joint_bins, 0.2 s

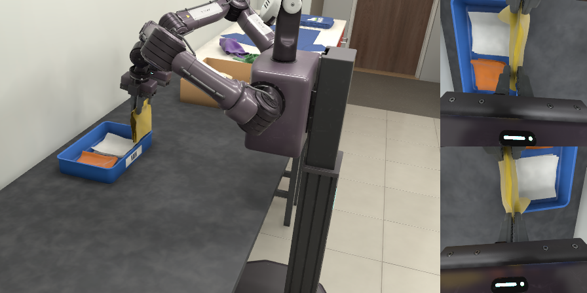R joints 128 21 -115 96 -66 26 76, 525 -48 193, 17 10 -98, 99 0 17, 3. L joints 127 21 -113 96 -68 25 75, 525 49 193, 17 -11 -98, -99 0 -17, 11. Torso joints 634. Base. Camera -175 1429 845, 25 -86 -45, -95 -30 6

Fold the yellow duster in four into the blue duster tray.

128 128 128 128 128 128 128 0 128 128 128 128 128 128 128 17 128 128 128 128
